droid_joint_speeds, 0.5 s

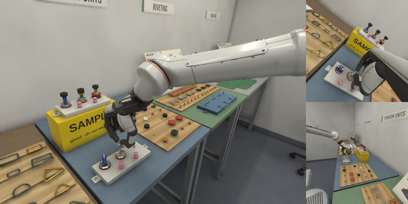R joints 1 4 103 -24 46 11, 654 -17 65, -3 3 -100, 96 -29 -4, 3, tips 24 47 155, 26 81 157, 9 63 92, -14 59 83, -31 58 75. Torso joints 334. Camera 369 363 441, 37 -83 -42, -90 -43 5

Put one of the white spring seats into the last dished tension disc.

[0.01, 0.03, 0.04, 0.02, -0.07, 0.02, 1.00, 0.000, 0.000, 0.000, 0.000, 0.000, 0.000, 0.000, 0.000, 0.000, 0.000, 0.000, 0.000, 0.000, 0.000, 0.000, 0.000]
